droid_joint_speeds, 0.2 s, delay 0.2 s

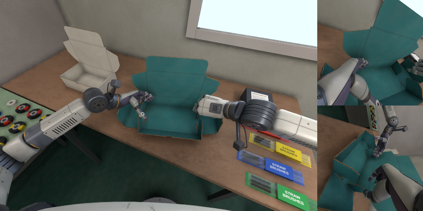R joints 52 68 -69 131 45 -37 -20, 490 -164 107, 65 -4 -76, 14 99 7, 15, tips 15 25 124, 15 68 125, 6 43 74, -10 40 66, -21 39 60. L joints 33 48 -45 115 66 -44 62, 501 66 96, -17 -80 -58, -98 10 14, 96, tips 15 18 119, 21 -112 120, 4 -112 122, -12 -112 119, -30 -111 97. Torso joints 608. Base. Head 3 50. Camera 125 4 564, 64 3 -77, 5 -100 0

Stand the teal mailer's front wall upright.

[-0.01, 0.15, 0.03, 0.30, 0.23, -0.21, 0.19, 0.83, 0.000, 0.000, 0.000, 0.000, 0.000, 0.000, 0.000, 0.000, 0.000, 0.000, 0.000, 0.000, 0.000, 0.000, 0.000, 0.00, 0.00, 0.00, 0.00, 0.00, 0.00, 0.00, 0.00, 0.000, 0.000, 0.000, 0.000, 0.000, 0.000, 0.000, 0.000, 0.000, 0.000, 0.000, 0.000, 0.004, -0.007, -0.004, 0.000, 0.000, 0.000, 0.00, 0.00, 0.00]
